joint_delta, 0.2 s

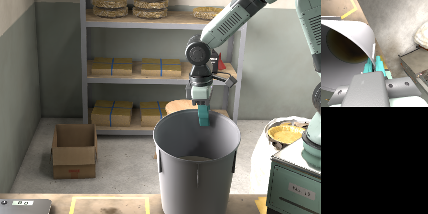R joints -41 18 -12 121 -4 48 3, 321 134 276, -5 -16 -99, 49 -86 12, 11. Camera -478 1250 865, 61 -70 -38, -74 -67 4

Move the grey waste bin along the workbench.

R501530520449478517439489
